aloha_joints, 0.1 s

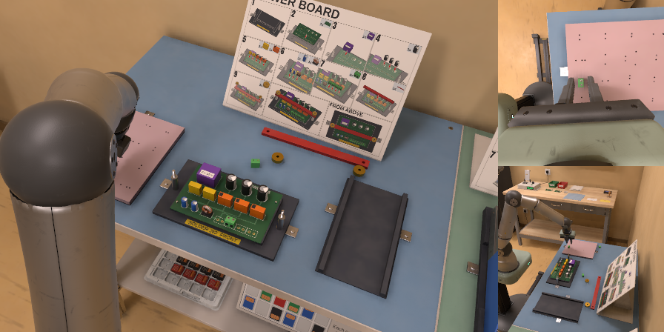R joints -12 15 18 113 21 44 100, 429 283 55, -1 37 -93, 100 7 2, 25. Torso joints 410. Base. Camera -12 -209 760, 61 22 -76, 40 -91 6
[-0.208, 0.268, 0.309, 1.976, 0.366, 0.770, 1.752, 0.23, 0.410, 0.000, 0.000, 0.000]

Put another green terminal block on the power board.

[-0.206, 0.275, 0.305, 1.989, 0.389, 0.749, 1.770, 0.23, 0.410, 0.000, 0.000, 0.000]
